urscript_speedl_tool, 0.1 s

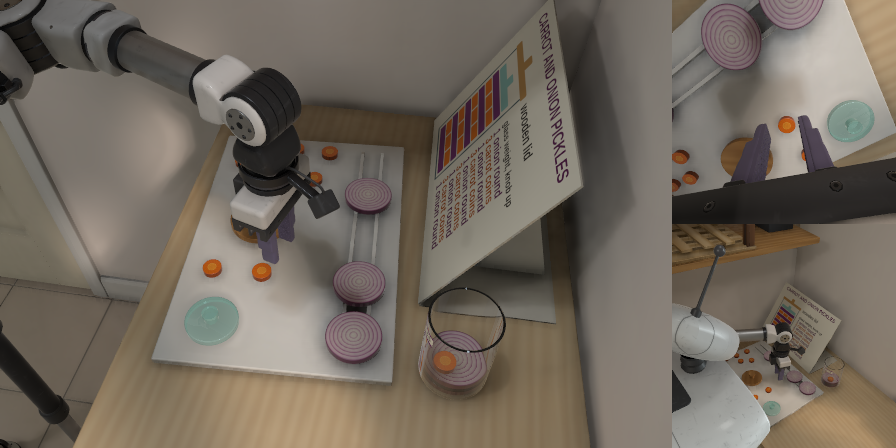R -80 607 507, 0 100 1, -45 1 -90, 31. Base. Camera 717, 0 75 66, 100 1 0

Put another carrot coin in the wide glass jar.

speedl(in_tool([-0.100, 0.000, 0.097, -0.02, 0.00, 0.11]), a=5)
rq_move(183)
set_base([0.000, 0.000, 0.00])
